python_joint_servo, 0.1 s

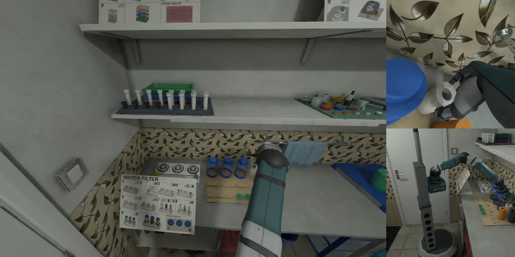R joints 45 56 70 17 0, 586 -497 121, -1 0 -100, 72 -70 -1, 42, tips 15 8 124, 15 86 126, 6 44 74. Torso joints 731. Base. Camera 27 148 847, 83 -23 -50, -27 -96 0
arm.servo_j([0.778, 0.986, 1.220, 0.295, -0.005])
arm.gripper.move(0.042)
arm.move_thumb(0.015, 0.008, 0.124)
arm.move_index(0.015, 0.086, 0.126)
arm.move_middle(0.006, 0.044, 0.074)
torso.move(0.731)
base.move(0.000, 0.000, 0.000)

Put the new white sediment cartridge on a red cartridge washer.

arm.servo_j([0.777, 1.005, 1.217, 0.277, -0.005])
